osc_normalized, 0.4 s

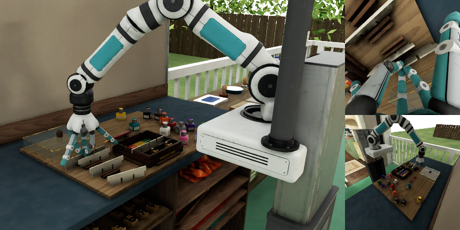R 590 271 47, 0 0 -100, 100 0 0, 3, tips 0 -10 148, 111 -36 131, 6 6 149, -7 6 150, -112 -37 130. Base. Camera -302 942 560, 57 -76 -32, -79 -61 4

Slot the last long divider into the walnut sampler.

[-0.014, -0.040, 0.179, 0.000, 0.000, 0.000, 1.00, 0.000, 0.008, -0.011, -0.046, 0.018, 0.047, 0.000, -0.005, -0.011, 0.008, -0.006, -0.010, 0.056, 0.016, 0.046, 0.000, 0.000, 0.000]
